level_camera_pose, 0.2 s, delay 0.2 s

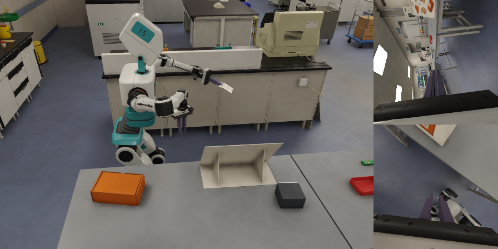R -24 1023 1475, 0 100 0, -84 0 -54, 19. L 277 981 2079, 77 19 -61, -15 98 12, 0. Base. Camera 1164, 0 55 83, 100 -1 0
R494756619500600500416500446019 L569745770577519439485598512000 B500500500

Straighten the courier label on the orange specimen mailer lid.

B373499502
